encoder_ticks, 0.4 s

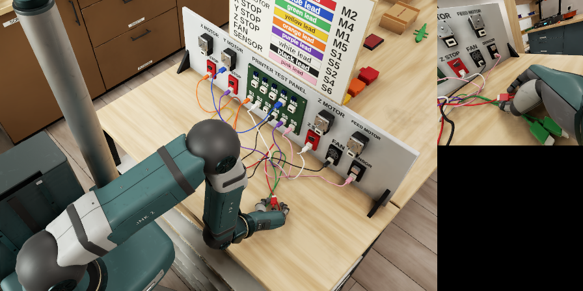R joints -79 65 120 -70 69, 132 539 11, -43 74 -53, 87 50 0, 15, tips 17 26 123, 15 69 125, 7 43 73. Torso joints 751. Base. Camera 450 39 1009, -46 41 -78, 67 74 -1
1155,2785,3415,1248,2838,15,17,26,123,15,69,125,7,43,73,751,0,0,2048

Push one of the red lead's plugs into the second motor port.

1173,2689,3482,1339,2781,19,13,23,124,15,69,126,6,44,74,751,0,0,2048
